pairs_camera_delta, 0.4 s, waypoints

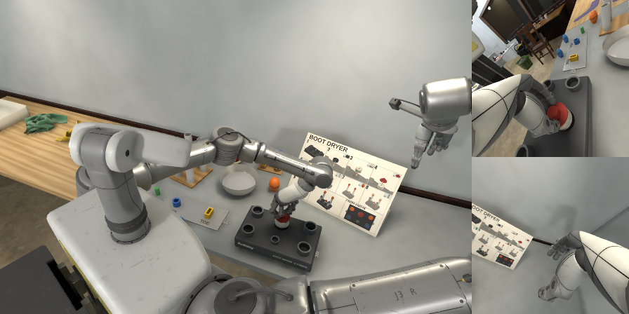R 484 -4 784, 2 80 60, 74 -41 53, 69, tips 12 8 134, 26 93 135, 7 94 135, -11 43 71. L 182 212 1144, 1 80 60, 97 -16 20, 34, tips 14 -26 134, 26 -76 136, 7 -76 135, -11 -43 71. Base. Camera 993, -1 -80 -60

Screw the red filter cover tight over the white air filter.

R: position x=+0 y=+0 z=+0 rotation rx=-0.1 ry=+0.0 rz=-0.1 grip=+1 thumb thumb_x=+0 thumb_y=+0 thumb_z=+0 index index_x=+0 index_y=+0 index_z=+0 middle middle_x=+0 middle_y=+0 middle_z=+0 ring ring_x=+0 ring_y=+0 ring_z=+0 | L: position x=-2 y=+0 z=+1 rotation rx=-0.8 ry=-41.3 rz=-31.1 grip=-1 thumb thumb_x=+0 thumb_y=+0 thumb_z=+0 index index_x=+0 index_y=+0 index_z=+0 middle middle_x=+0 middle_y=-1 middle_z=+0 ring ring_x=+0 ring_y=+0 ring_z=+0 | base forward=+0 left=+0 turn_left=+0.0
